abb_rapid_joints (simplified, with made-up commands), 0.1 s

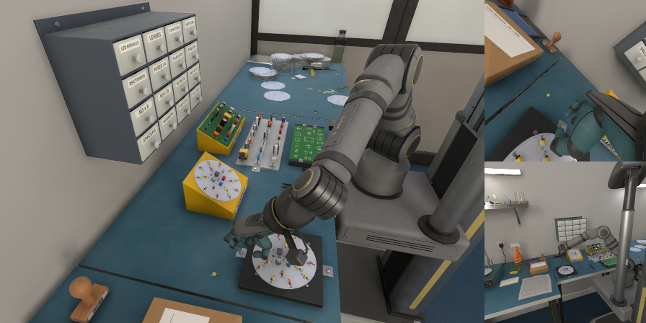R joints -48 29 16 90 -51 59 97, 382 384 33, 0 0 -100, 99 -15 0, 12, tips 14 22 91, 14 57 92, 6 37 62. Torso joints 367. Base. Camera 325 704 488, 18 -80 -58, -97 -22 1
MoveAbsJ [-48.5,29.3,15.9,90.3,-51.3,59.1,96.9], v10, fine, tool0;
g_MoveTo 12.3;
Set_thumb [14.2,21.9,90.8];
Set_index [14.2,56.7,91.8];
Set_middle [5.5,36.8,61.9];
Set_torso [367.2];
Set_base [0.0,0.0,0.0];

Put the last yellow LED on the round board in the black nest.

MoveAbsJ [-50.8,44.9,13.7,67.1,-50.0,68.8,97.3], v1000, fine, tool0;
g_MoveTo 12.5;
Set_thumb [14.3,22.1,90.8];
Set_index [13.8,56.7,91.7];
Set_middle [5.5,36.8,61.5];
